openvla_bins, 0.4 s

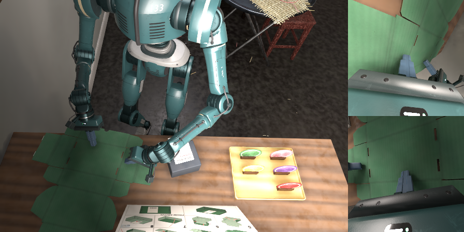R -343 114 984, 7 89 45, -99 0 16, 0. L -188 185 952, -74 27 62, -67 -45 -59, 0. Base. Camera 939, 5 -51 -86

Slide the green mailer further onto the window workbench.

98 119 132 130 120 114 0 103 110 138 128 120 112 0 128 128 128
